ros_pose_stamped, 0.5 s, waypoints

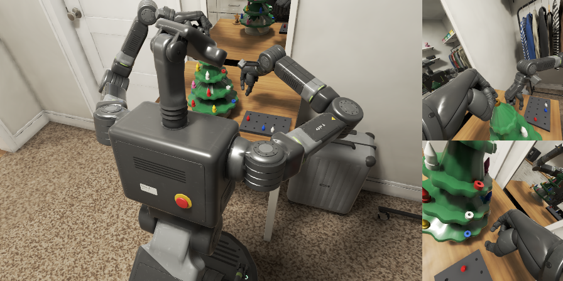R 546 -18 909, -10 15 -98, 74 67 2, 14, tips 15 27 124, 15 67 125, 6 44 74, -10 40 66, -22 39 60. L 504 111 1133, 8 -57 -81, -68 57 -47, 0, tips 21 -44 80, 17 -46 124, 6 -44 74, -10 -40 66, -22 -39 60. Base. Camera -391 -315 1596, 64 32 -70, 39 -92 -7
right_pose: {position: {x: 0.5456, y: -0.0177, z: 0.9088}, orientation: {x: -0.402, y: -0.911, z: -0.047, w: 0.075}}
right_gripper: {position: 0.0138}
right_thumb: {thumb_x: 0.0148, thumb_y: 0.0267, thumb_z: 0.1241}
right_index: {index_x: 0.0148, index_y: 0.0672, index_z: 0.1253}
right_middle: {middle_x: 0.0062, middle_y: 0.0437, middle_z: 0.0738}
right_ring: {ring_x: -0.0102, ring_y: 0.0404, ring_z: 0.0658}
right_little: {little_x: -0.0216, little_y: 0.0389, little_z: 0.0597}
left_pose: {position: {x: 0.5039, y: 0.1107, z: 1.1325}, orientation: {x: 0.359, y: -0.882, z: 0.296, w: 0.072}}
left_gripper: {position: 0.0000}
left_thumb: {thumb_x: 0.0213, thumb_y: -0.0438, thumb_z: 0.0803}
left_index: {index_x: 0.0174, index_y: -0.0465, index_z: 0.1241}
left_middle: {middle_x: 0.0061, middle_y: -0.0436, middle_z: 0.0744}
left_ring: {ring_x: -0.0098, ring_y: -0.0399, ring_z: 0.0664}
left_little: {little_x: -0.0225, little_y: -0.0391, little_z: 0.0599}
base: {forward: 0.0000, left: 0.0000, turn_left: 0.000}

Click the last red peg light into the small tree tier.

right_pose: {position: {x: 0.4789, y: -0.0559, z: 0.8663}, orientation: {x: -0.501, y: -0.861, z: -0.045, w: 0.075}}
right_gripper: {position: 0.0133}
right_thumb: {thumb_x: 0.0149, thumb_y: 0.0266, thumb_z: 0.1239}
right_index: {index_x: 0.0152, index_y: 0.0673, index_z: 0.1253}
right_middle: {middle_x: 0.0061, middle_y: 0.0439, middle_z: 0.0741}
right_ring: {ring_x: -0.0102, ring_y: 0.0404, ring_z: 0.0653}
right_little: {little_x: -0.0208, little_y: 0.0390, little_z: 0.0591}
left_pose: {position: {x: 0.5045, y: 0.1107, z: 1.1322}, orientation: {x: 0.361, y: -0.881, z: 0.297, w: 0.073}}
left_thumb: {thumb_x: 0.0206, thumb_y: -0.0437, thumb_z: 0.0804}
left_index: {index_x: 0.0171, index_y: -0.0474, index_z: 0.1247}
left_middle: {middle_x: 0.0061, middle_y: -0.0432, middle_z: 0.0744}
left_ring: {ring_x: -0.0100, ring_y: -0.0397, ring_z: 0.0668}
left_little: {little_x: -0.0224, little_y: -0.0391, little_z: 0.0598}
base: {forward: 0.0001, left: 0.0000, turn_left: 0.000}
